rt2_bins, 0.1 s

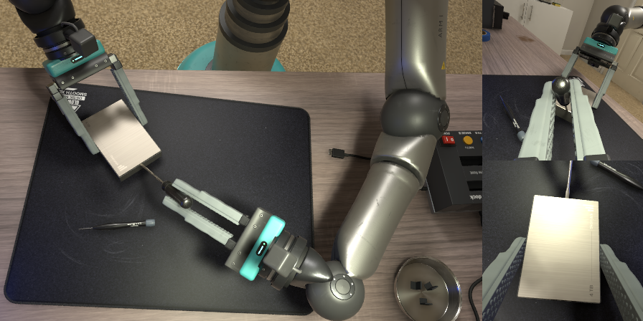R 434 38 24, 14 68 -72, 98 -19 0, 77. L 467 200 119, 15 -98 -10, -91 -18 37, 14. Camera 584 301 632, -38 -13 -92, -63 76 16

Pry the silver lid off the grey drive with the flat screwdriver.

0 128 128 128 128 128 128 40 128 128 129 128 128 128 255
